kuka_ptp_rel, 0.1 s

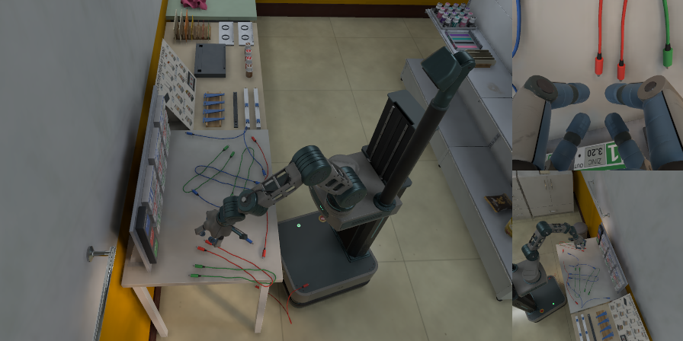R joints -59 56 33 96 20 33 -11, 633 66 896, 28 -28 -92, 96 4 28, 32, tips 0 -26 158, 25 0 157, 0 26 157, -26 0 157. Torso joints 577. Base. Camera 750 764 2189, -23 -57 -79, -94 33 4

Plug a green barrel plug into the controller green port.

PTP_REL {A1 -0.53, A2 0.21, A3 0.45, A4 0.59, A5 0.44, A6 -1.68, A7 0.40}
GRIP(32.7)
